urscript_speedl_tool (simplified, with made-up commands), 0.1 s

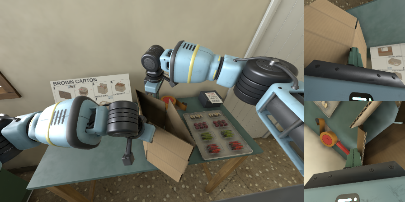R 20 372 464, 6 98 17, -35 18 -92, 0. L -31 406 280, 17 89 41, -94 1 35, 0. Base. Head -9 40. Camera 618, 0 64 76, 100 0 0

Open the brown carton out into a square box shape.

right: speedl(in_tool([0.011, -0.061, -0.125, 0.00, 0.00, 0.00]), a=5)
right: rq_move(243)
left: speedl(in_tool([0.001, 0.029, -0.129, 0.00, 0.00, 0.00]), a=5)
left: rq_move(255)
set_base([0.000, 0.000, 0.00])
set_head([0.00, 0.00])
